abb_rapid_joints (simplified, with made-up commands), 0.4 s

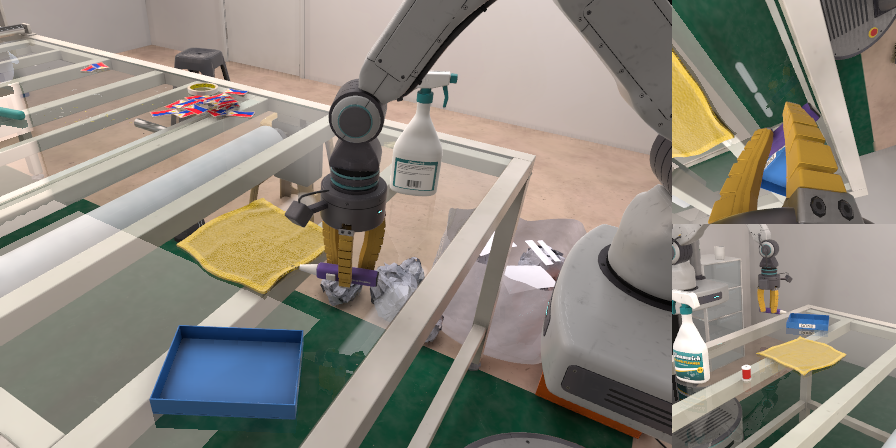R joints -22 41 109 31 123, 441 154 873, 0 0 -100, -98 19 0, 28. Torso joints 497. Camera 164 684 1338, 42 -73 -54, -86 -51 3
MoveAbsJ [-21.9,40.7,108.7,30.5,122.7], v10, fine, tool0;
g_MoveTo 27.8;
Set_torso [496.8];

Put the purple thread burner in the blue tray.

MoveAbsJ [-30.8,49.4,87.8,42.6,131.0], v300, fine, tool0;
g_MoveTo 10.0;
